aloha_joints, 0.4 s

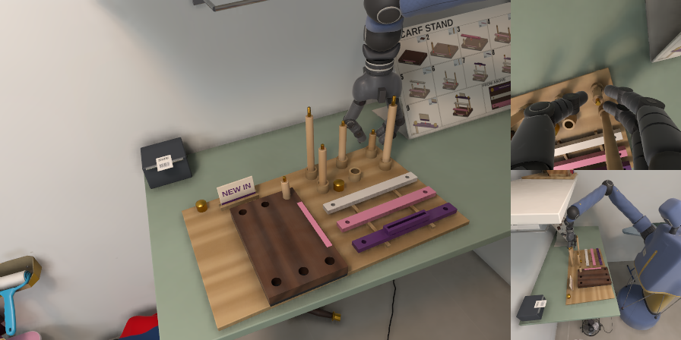R joints 131 27 -128 99 -67 30 -102, 801 -173 81, 4 -1 -100, -19 -98 0, 27, tips 0 -25 176, 15 24 178, -15 24 178. Torso joints 420. Base. Camera 90 203 607, 78 -7 -62, -19 -97 -12
[2.288, 0.467, -2.236, 1.736, -1.168, 0.519, -1.778, 0.18, 0.000, -0.025, 0.176, 0.015, 0.024, 0.178, -0.015, 0.024, 0.178, 0.420, 0.000, 0.000, 0.000]

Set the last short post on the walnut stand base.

[2.285, 0.468, -2.237, 1.736, -1.166, 0.515, -1.779, 0.18, 0.000, -0.025, 0.177, 0.015, 0.024, 0.178, -0.015, 0.024, 0.178, 0.420, 0.000, 0.000, 0.000]
